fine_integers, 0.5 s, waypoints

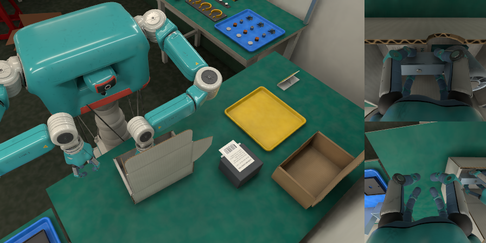R 372 -166 141, 5 1 -100, 70 71 4, 31, tips 0 -22 123, 22 0 123, 0 22 123, -22 0 123. L 429 32 39, 13 0 -99, -69 71 -9, 50, tips 0 32 123, 32 0 123, 0 -32 123, -31 0 123. Base. Camera 869 -97 941, -50 30 -81, 52 86 0
37164,-16572,14138,11793,28599,441,3117,0,-2218,12326,2218,0,12299,0,2239,12284,-2241,0,12298,42872,3243,3879,-11428,27981,-684,4983,0,3163,12312,3171,0,12290,0,-3161,12266,-3125,0,12269,0,0,0

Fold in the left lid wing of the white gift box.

36872,-13427,13830,11793,28599,440,3129,0,-2266,12354,2274,0,12331,0,2283,12314,-2286,0,12328,39360,3516,11364,-11041,27005,-1382,5311,0,3246,12282,3376,0,12290,0,-3378,12267,-3260,0,12271,6,1,0
